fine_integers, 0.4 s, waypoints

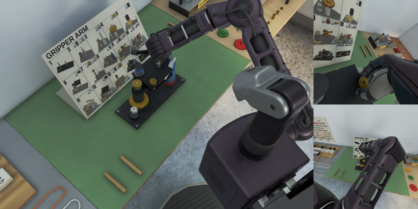R 542 -48 178, 0 0 -100, 76 -65 0, 23, tips 12 20 105, 20 57 106, 5 56 105, -8 34 48, -19 35 43. Base. Camera -76 314 1022, 46 -26 -85, -49 -87 0
54190,-4752,17760,-28502,-13180,60,2333,1151,2047,10460,1997,5662,10551,508,5619,10510,-839,3417,4818,-1850,3452,4311,0,0,0

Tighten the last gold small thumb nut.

54140,-4789,17759,-21548,-22884,65,2702,1180,1953,10457,1997,5777,10559,508,5827,10519,-839,3410,5076,-1803,3342,4561,-1,0,-3
